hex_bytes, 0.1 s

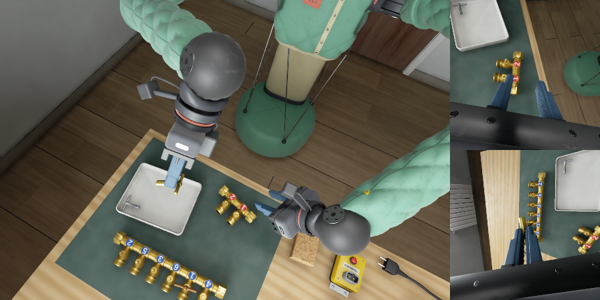R -56 439 172, -30 84 -45, 14 51 85, 6. L 155 619 193, -44 76 47, 76 4 65, 37. Camera 767, 7 88 47, 100 -8 0

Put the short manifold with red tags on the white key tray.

806802801800800800FED7C37BB848743787836A8E
